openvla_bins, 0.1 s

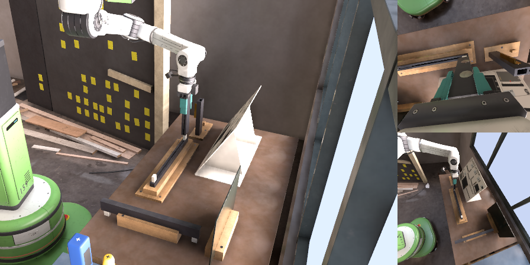R -55 -103 1648, -6 86 51, 32 -47 82, 44. Base. Camera 970, 6 -86 -51

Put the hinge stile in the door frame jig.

128 129 129 128 128 128 76 128 128 128
